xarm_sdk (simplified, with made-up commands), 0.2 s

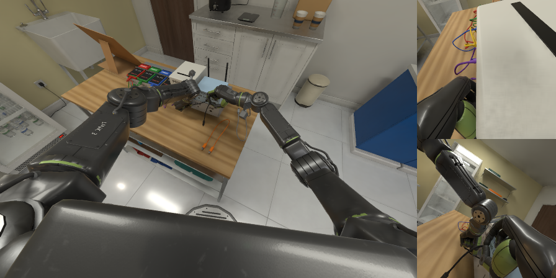R 587 65 151, 14 67 -73, 35 65 67, 0, tips 18 39 107, 20 51 109, 7 46 63, -10 43 56, -22 42 51. L 681 211 25, 37 -19 -91, -5 -98 18, 0, tips 13 -37 105, 19 -55 107, 7 -45 63, -10 -43 56, -22 -42 51. Base. Head 7 57. Camera 92 10 605, 54 7 -84, 12 -99 0
right.set_servo_cartesian([587.4, 65.4, 151.2, 137.2, -8.1, 159.6])
right.set_gripper_position(0)
right.move_thumb(17.9, 38.5, 106.7)
right.move_index(19.7, 51.1, 108.6)
right.move_middle(6.6, 45.5, 62.8)
right.move_ring(-9.9, 43.1, 55.5)
right.move_little(-21.8, 42.4, 50.5)
left.set_servo_cartesian([681.3, 211.3, 24.6, 168.5, -21.7, 1.2])
left.set_gripper_position(0)
left.move_thumb(13.3, -36.8, 105.2)
left.move_index(19.2, -54.8, 107.2)
left.move_middle(6.5, -44.9, 62.8)
left.move_ring(-10.2, -43.0, 56.0)
left.move_little(-21.9, -42.0, 50.8)
base.move(0.0, 0.0, 0.0)
head.move(7.0, 56.8)

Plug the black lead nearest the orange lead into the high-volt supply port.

right.set_servo_cartesian([588.7, 65.2, 150.6, 137.1, -8.2, 159.6])
right.set_gripper_position(4)
right.move_thumb(18.7, 50.2, 99.9)
right.move_index(21.1, 41.0, 101.4)
right.move_middle(6.6, 45.5, 62.9)
right.move_ring(-10.1, 43.3, 55.9)
right.move_little(-21.5, 42.5, 50.7)
left.set_servo_cartesian([688.9, 205.7, 27.7, 168.5, -22.1, 1.2])
left.move_thumb(20.2, -56.1, 92.8)
left.move_index(22.6, -36.0, 93.9)
left.move_middle(6.6, -45.0, 62.7)
left.move_ring(-10.4, -42.9, 56.1)
left.move_little(-21.5, -42.0, 50.7)
base.move(0.1, 0.0, 0.0)
